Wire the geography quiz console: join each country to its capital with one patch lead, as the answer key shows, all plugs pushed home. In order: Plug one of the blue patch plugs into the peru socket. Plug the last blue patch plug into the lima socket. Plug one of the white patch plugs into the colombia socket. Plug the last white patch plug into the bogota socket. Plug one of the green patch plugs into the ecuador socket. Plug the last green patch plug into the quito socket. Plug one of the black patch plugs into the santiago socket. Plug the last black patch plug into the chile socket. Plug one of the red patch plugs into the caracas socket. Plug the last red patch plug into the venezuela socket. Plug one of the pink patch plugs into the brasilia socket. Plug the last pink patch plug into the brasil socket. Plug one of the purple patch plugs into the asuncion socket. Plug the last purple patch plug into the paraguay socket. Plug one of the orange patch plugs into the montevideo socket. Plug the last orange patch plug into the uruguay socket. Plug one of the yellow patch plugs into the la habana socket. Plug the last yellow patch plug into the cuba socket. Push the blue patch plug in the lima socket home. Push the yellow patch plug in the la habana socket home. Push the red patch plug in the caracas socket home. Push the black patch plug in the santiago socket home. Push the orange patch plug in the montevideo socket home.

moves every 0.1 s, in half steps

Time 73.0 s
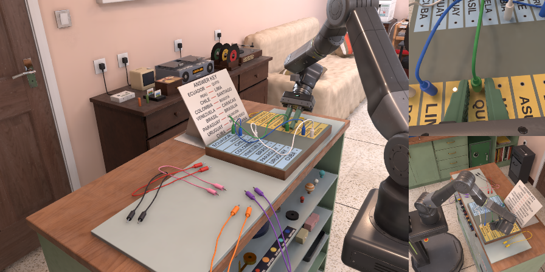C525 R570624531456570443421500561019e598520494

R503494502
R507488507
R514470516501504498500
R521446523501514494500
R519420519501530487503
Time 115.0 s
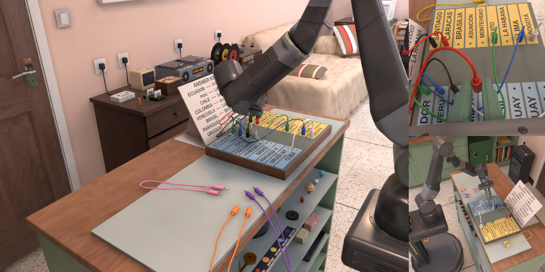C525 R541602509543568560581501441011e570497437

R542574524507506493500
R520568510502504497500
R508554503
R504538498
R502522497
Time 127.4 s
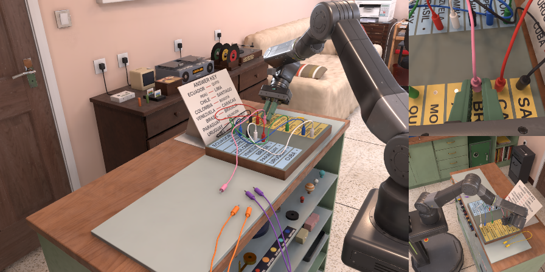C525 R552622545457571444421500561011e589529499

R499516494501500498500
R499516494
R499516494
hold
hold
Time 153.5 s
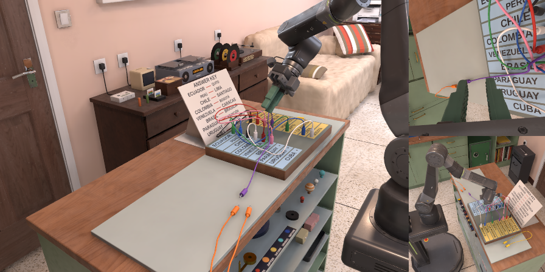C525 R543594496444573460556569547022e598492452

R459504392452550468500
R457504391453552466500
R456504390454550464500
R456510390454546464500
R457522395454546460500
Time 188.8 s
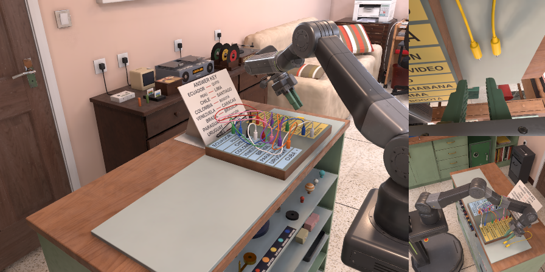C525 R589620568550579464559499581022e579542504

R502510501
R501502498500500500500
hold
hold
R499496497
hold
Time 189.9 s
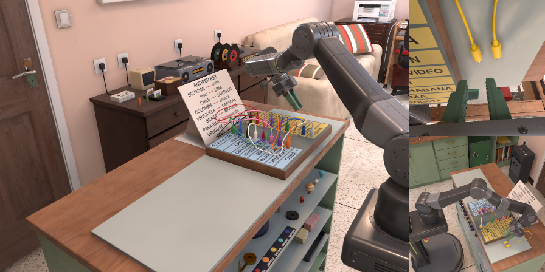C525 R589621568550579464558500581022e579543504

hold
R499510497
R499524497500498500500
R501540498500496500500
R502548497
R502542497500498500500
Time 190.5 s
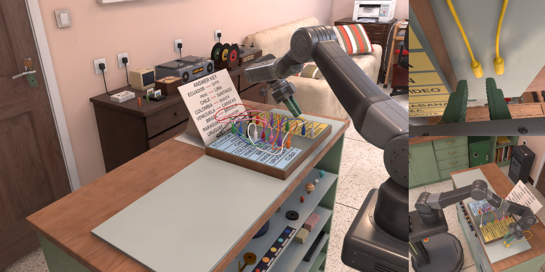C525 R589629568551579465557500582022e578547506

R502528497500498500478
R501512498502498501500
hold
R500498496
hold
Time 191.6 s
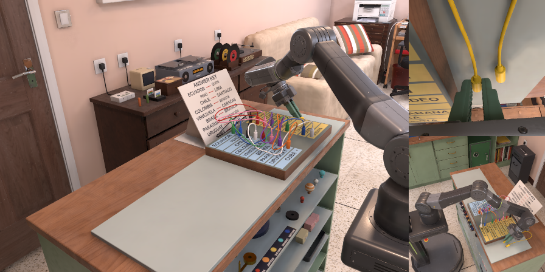C525 R589629568550580466555501584012e578545505

R498426485489480533500
R496412481485472550500
R494414475486464557500
R492428471487460558500
R489446465487458558500
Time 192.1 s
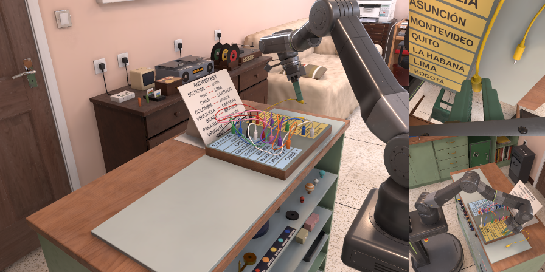C525 R588608562521592466521530593012e589525495

R488460462488456556500
R488468459490454557500
R486474458493454557500
R486476458497456557500
R485476455499458558500
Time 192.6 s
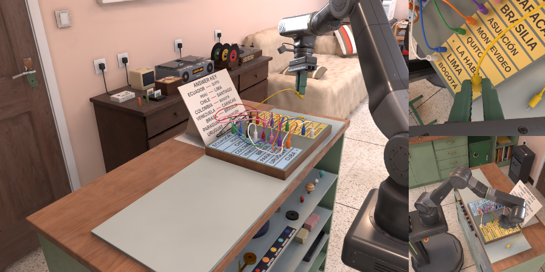C525 R584600552486591461462532587012e598514488

R483478447500458561500
R480486438500460561500
R474502418490464557500
R471524404479470553500
R477554424478480538500
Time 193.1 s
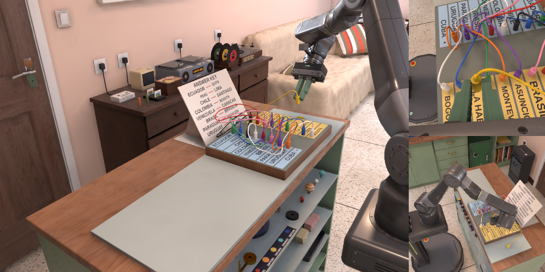C525 R577600532455570445424503565012e604510484

R487574452485488521500
R494570475492494509500
R499556490
R502538497501500498500
R501522498
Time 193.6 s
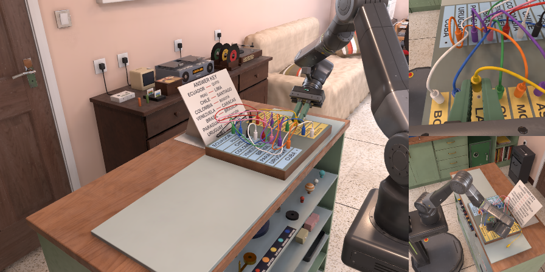C525 R575617526452561437421500561012e603518493

R500508496
hold
R501498498
hold
hold
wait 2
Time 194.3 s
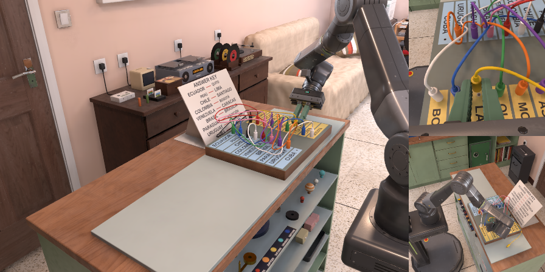C525 R575618526452562437421500561012e603518493

R501500498
hold
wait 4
R500500500
hold
R500500500
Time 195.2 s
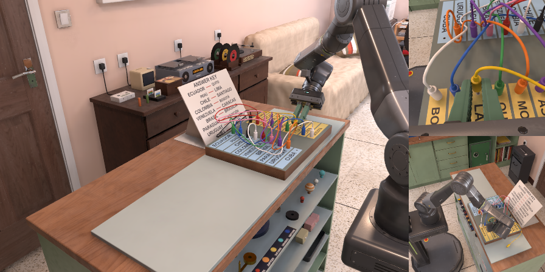C525 R576618527452562437421500561012e603519494

R501502498
R501506498
R499508497
R500512496
R500514496
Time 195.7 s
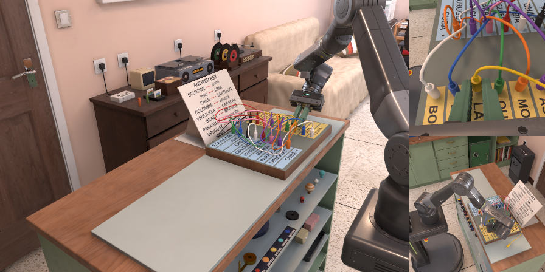C525 R575620527452562437421500561012e602520495

R500516496
R500518496
R499514497
R498514496
R498510496
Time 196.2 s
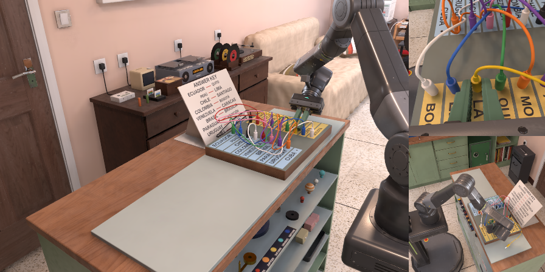C525 R576623527452561437421500561012e602522496

hold
R499504497
R499500497
hold
hold
R499498497503500499510
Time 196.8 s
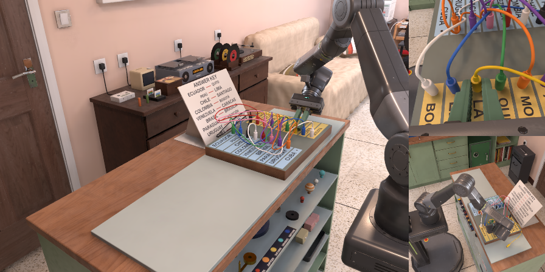C525 R576623527452561437421500561012e602522496

R499498497503500499507
hold
hold
hold
hold
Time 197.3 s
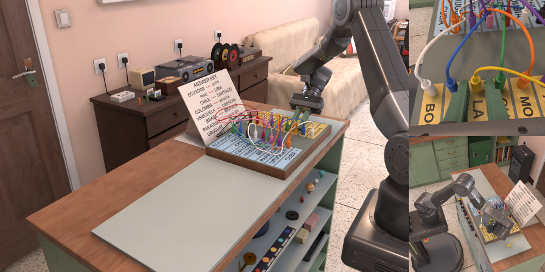C525 R575623527452562438421500561019e602521496

R503496502
R509490508
R514472516501500498500
R520450522504500493500
R520424522511502486503
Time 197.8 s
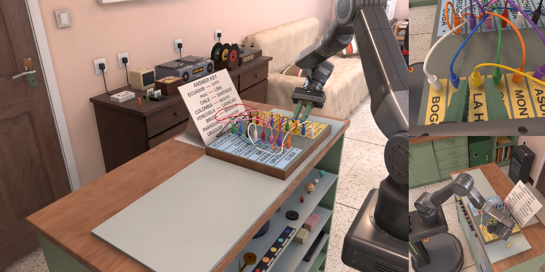C525 R578617531454564439421501561019e604519494

R513400513519506477500
R510394514523510463500
R510408525523516448500
R513438539519522439500
R515474547513528437500
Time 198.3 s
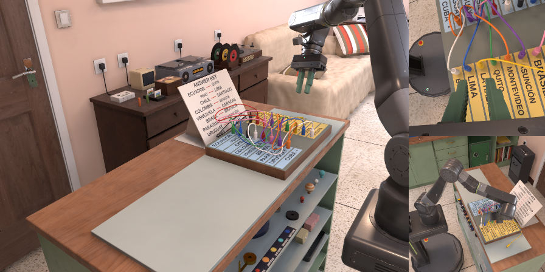C525 R582593538479588458433518572022e601505477

R515498552510532438500
R514508553511534436500
R515510552515534439500
R516510550520536442500
R516510550524536442500
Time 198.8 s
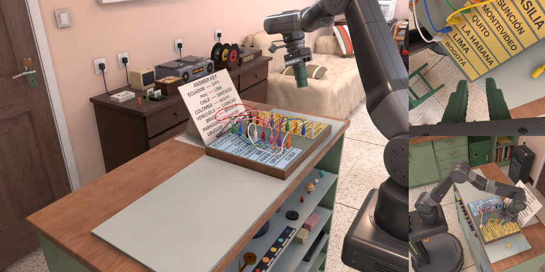C525 R586594553521593470478535591022e590512483

R514510549528536444500
R513524551529534445500
R515542554529534445500
R514562553525528452500
R510580544518518464500
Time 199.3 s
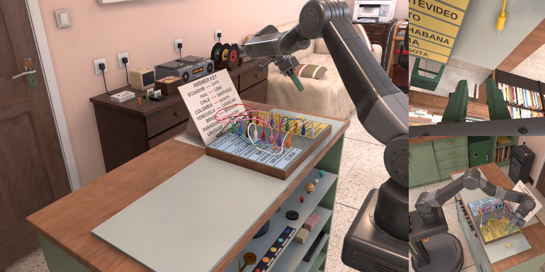C525 R590603568558579479522510597022e579530496

R510582532510512476500
R510572522505508484500
R508552514504504490500
R503532507503502495500
R501516503
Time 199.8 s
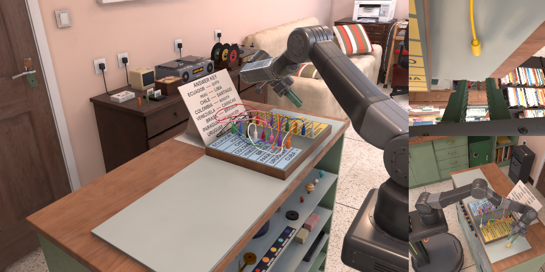C525 R592620575567571479530500596022e575546504

hold
R501498498500500500500
hold
hold
R502510497
R502524497
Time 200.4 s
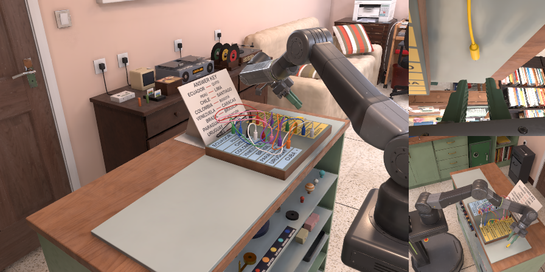C525 R592622575568571479530500596022e575548505

R502540497
R502548497
R502542497
R502528497500500500478
R502514497
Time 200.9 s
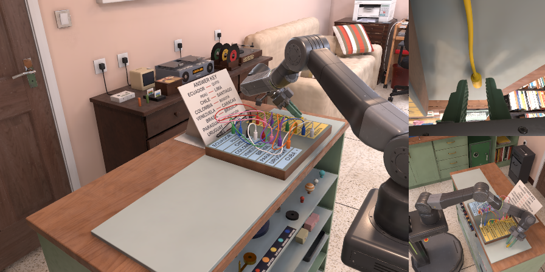C525 R593633575568570479530500595022e575553507

hold
hold
hold
hold
hold
R501490498
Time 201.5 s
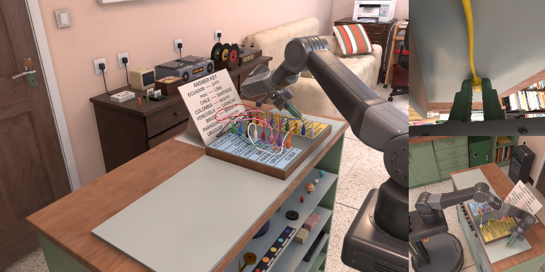C525 R593633575568570479530500595012e575553507

R500478496503500499500
R500460496508504498500
R498444492518510497500
R499424487538520496500
R496408483555530492500
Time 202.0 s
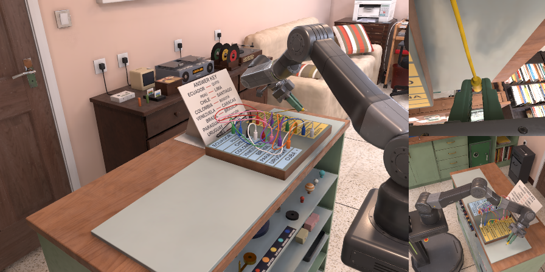C525 R592621574568572485537484591012e576542502

R494404482563534494500
R496408483565534498500
R501408484566536501500
R501410479565536505500
R502416466566536508500
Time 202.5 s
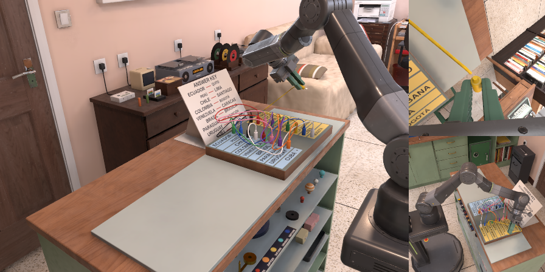C525 R590599571567574505560442555012e579518485

R505428447565536510500
R506452414557534507500
R508482389545530507500
R510502379538526507500
R511510373535522508500
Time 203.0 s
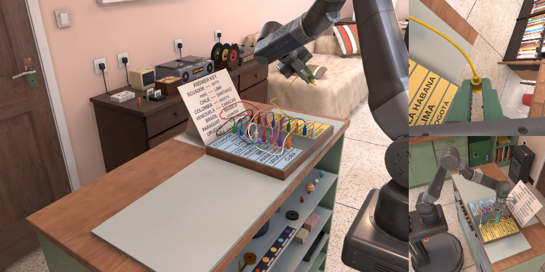C525 R592587546567570525573432495012e587499460

R513512369534518510500
R511514370535514512500
R497518376536514518500
R480522384538514526500
R452528404539514532500
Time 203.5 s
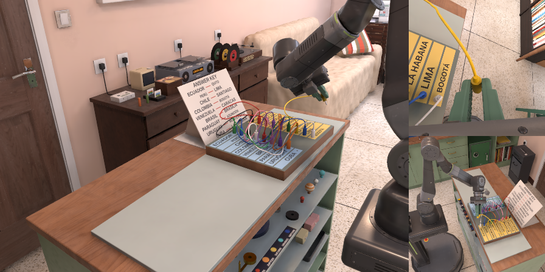C525 R592591512561568541579452462012e595488435

R428532422537516535500
R414538437535518538500
R415544444531516538500
R432562458523512531500
R453578473514508523500
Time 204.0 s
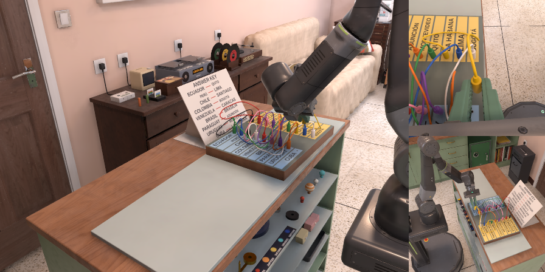C525 R572603494546569556581494441012e587489430

R475574487506504513500
R492560497
R500540500499502502500
R502524501
R500510500
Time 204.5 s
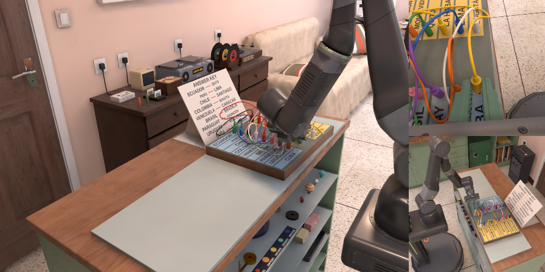C525 R569617493543570556579500439012e574495436

hold
hold
hold
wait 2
R503500502
hold
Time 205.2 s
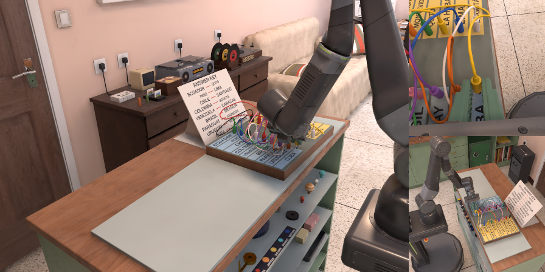C525 R569618493543570556579500439012e574495436

hold
hold
R501500498505502496500
R502500497510502492500
R500500496514502490500
R502500497514502490500
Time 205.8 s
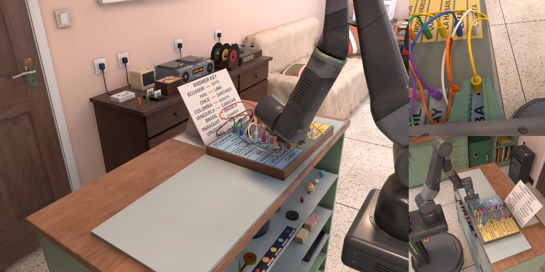C525 R569618493547564560579500438012e569497436

R502500497509502494500
hold
hold
hold
R500502500
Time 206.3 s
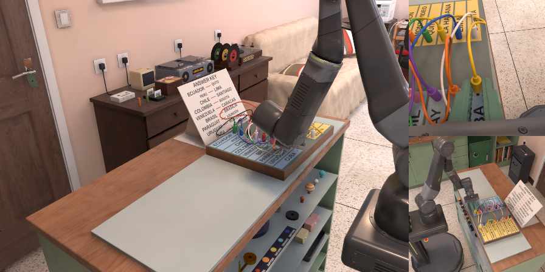C525 R569618492550561562578500437012e566499436

R501504498
R501506498
R501510498
R500512500
R502514501
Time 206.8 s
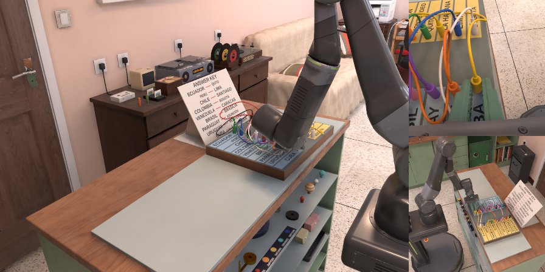C525 R569621492550560562578500437012e564500437

R503516499
R502518501
R502516501
R503514502
hold
hold
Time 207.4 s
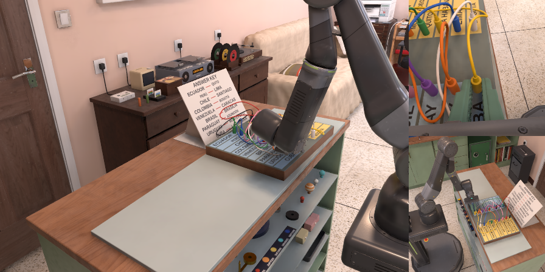C525 R569623492550560563578500437012e561502439

R503504499
R503500499
hold
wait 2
R503500499499500502510
R503500499499500502507
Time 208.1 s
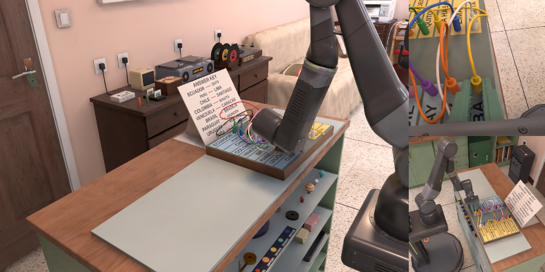C525 R569623492549561562578500438012e562502439

hold
hold
hold
hold
R499498497
R494492491
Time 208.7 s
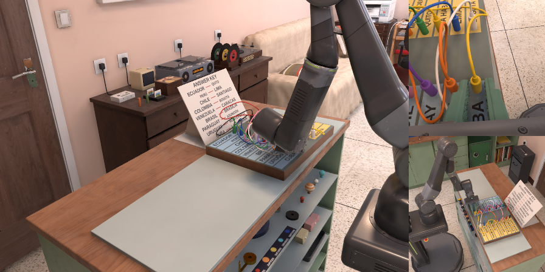C525 R569623492549561562578500437019e562501438

R489480484501500498500
R487456475502498497500
R487430471502498497505
R496400476502498497500
R508380484503498495508
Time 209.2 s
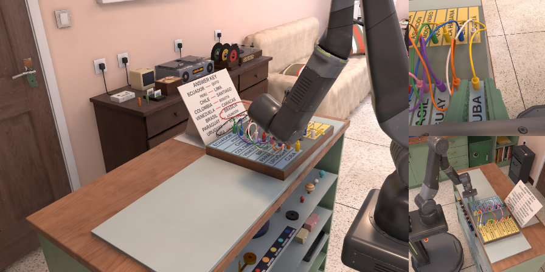C525 R566611487550559563579499439019e574493428

R513370487
R514372490500502500500
R513388491498502503500
R511408493498504503503
R508436495499504502500
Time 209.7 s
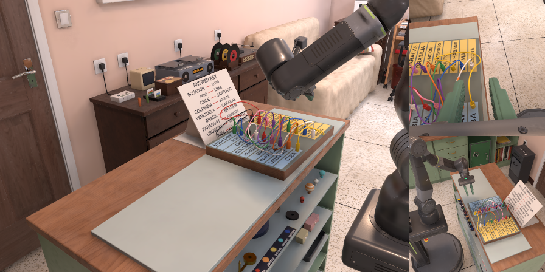C525 R569576483549560563579500438030e605485418

R504462498499502502500
R500484500
hold
hold
R502500501
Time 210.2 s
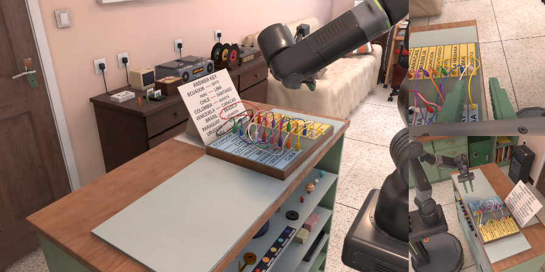C525 R569571483549561562578500438030e609484417

hold
hold
hold
R502502504495500497489
R504504505486498492500
R505504510475494484500
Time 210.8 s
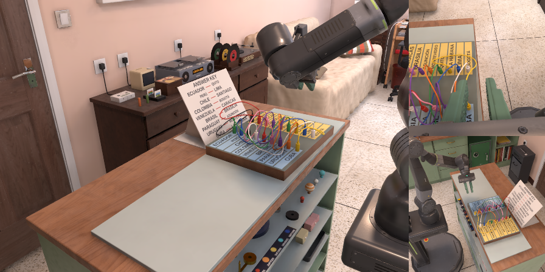C525 R570572484552563558579492439019e608484417

R509506515463492479500
R511508521451488476500
R511510524441482477500
R513510525436478481500
R515510526436474486500
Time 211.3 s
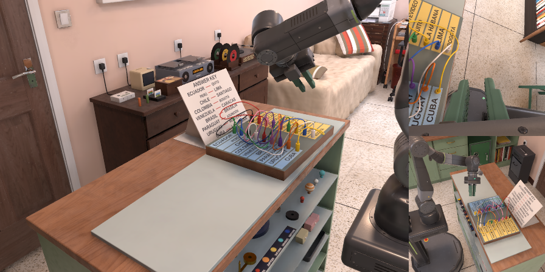C525 R573574490558576530581450468019e602485422

R513510525436472493500
R513508525436470500500
R515508526437466506500
R514508527439464511500
R514510527443462516500
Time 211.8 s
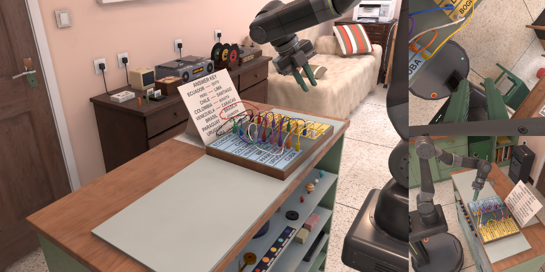C525 R576577496551586500584450521019e598487431

R514510527446460523500
R514510527447456528500
R514510527451454533500
R514512527458454537500
R514512527460452541500
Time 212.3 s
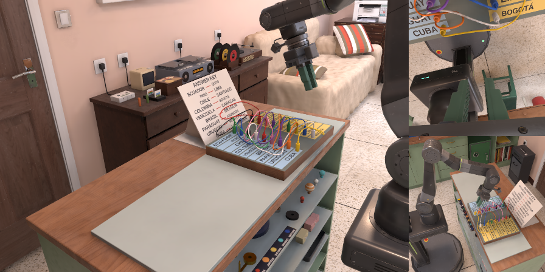C525 R580580505528592471569502573019e597489443

R514512530464450546500
R513512529469450549500
R512512526475452551500
R512514526479452553500
R512514526484450556500
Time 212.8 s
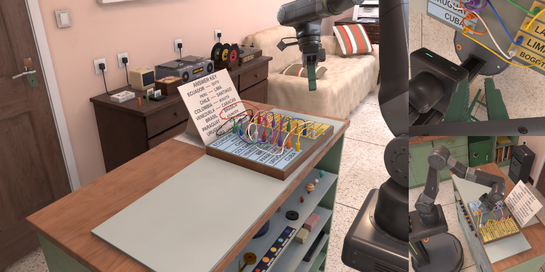C525 R583584514501589454516545588019e599493456

R511512528490450557500
R510512525495452561500
R508514524498454560500
R508512524502456560500
R507514526508456562500
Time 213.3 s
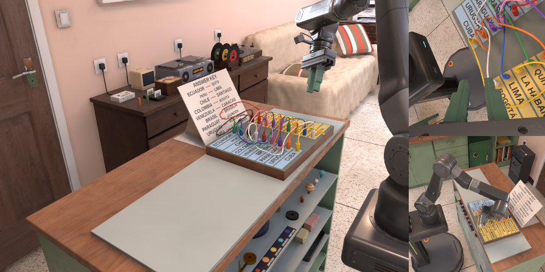C525 R586588521476581447457540581019e604499468

R508520524513458562500
R505532522514460561500
R504566517514470546500
R502598508510482530500
R500610500505492515500
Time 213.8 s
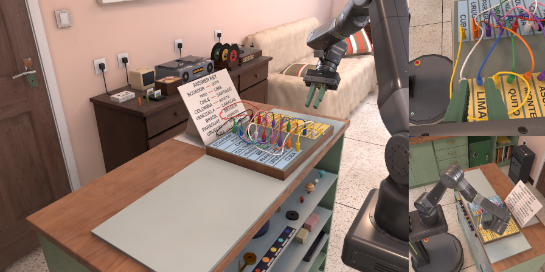C525 R587606527456570444422501563019e608508482

R496604495
R489576484
R483544475
R484522476
R488512481
